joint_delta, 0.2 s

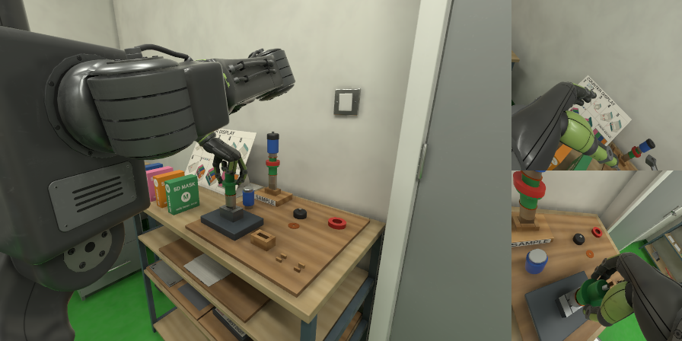R joints 101 9 -112 94 -96 104 -24, 465 -78 965, 2 0 -100, 28 -96 0, 44, tips 15 17 124, 24 76 125, 6 76 125, -10 41 57, -21 40 52. L joints 10 47 34 135 69 -71 86, 429 299 1220, 53 -81 -25, -84 -54 -3, 96, tips 15 12 123, 21 -106 124, 4 -106 125, -13 -107 122, -28 -104 102. Torso joints 444. Base. Camera -175 -440 1213, 88 38 -29, 39 -92 -1

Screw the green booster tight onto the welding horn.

R489455486357649535661485t502514498i499493499m500493499r500500500l500500500 L499499501500500500499500 B500500500
